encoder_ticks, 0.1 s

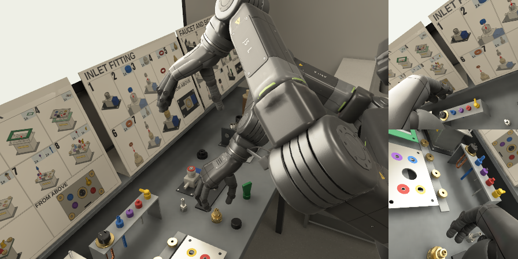R joints 120 17 -103 109 -106 62 -108, 454 57 62, 0 0 -100, 88 48 0, 42, tips 15 18 124, 24 75 125, 6 76 125, -9 40 66, -22 39 59. L joints 138 21 -85 76 93 -98 56, 500 68 350, 0 0 -100, -100 0 0, 96, tips 15 12 123, 21 -106 124, 4 -106 125, -13 -107 122, -28 -104 102. Torso joints 225. Base. Camera 340 647 638, 23 -83 -51, -97 -23 -6
3417,2243,872,3292,845,2749,816,42,15,18,124,24,75,125,6,76,125,-9,40,66,-22,39,59,3619,2281,1083,2915,3106,934,2687,96,15,12,123,21,-106,124,4,-106,125,-13,-107,122,-28,-104,102,225,0,0,2048

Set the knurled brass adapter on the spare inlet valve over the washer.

3413,2242,870,3294,839,2747,821,43,15,18,124,24,75,125,6,76,125,-10,40,65,-21,40,59,3619,2282,1083,2916,3106,934,2688,96,15,12,123,21,-106,124,4,-106,125,-13,-107,122,-28,-104,102,225,0,0,2048
